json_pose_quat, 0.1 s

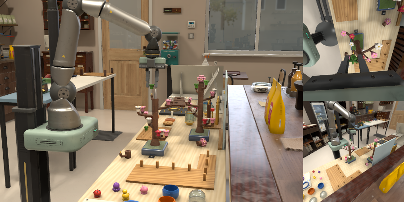R 429 80 294, 0 -13 -99, 100 0 0, 26. Camera 740 -1422 526, -20 96 -19, 98 20 0
{"arm": {"position": [0.429, 0.080, 0.294], "rotation": [0.047, 0.706, 0.705, -0.045], "gripper": 0.026}}

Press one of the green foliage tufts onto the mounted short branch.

{"arm": {"position": [0.430, 0.081, 0.286], "rotation": [0.076, 0.705, 0.703, -0.060], "gripper": 0.000}}
